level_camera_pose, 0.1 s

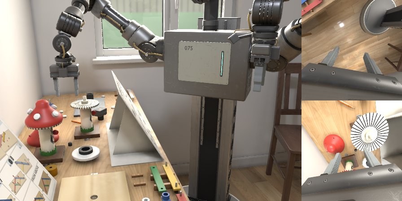R -355 316 1130, 0 100 0, 99 0 11, 66. L 321 204 808, 0 100 0, 46 0 89, 72. Camera 518, 0 30 95, 100 1 0
R411579533500600500599500511066 L580551452500600500546500589072

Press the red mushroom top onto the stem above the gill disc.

R398587528500600500590500543066
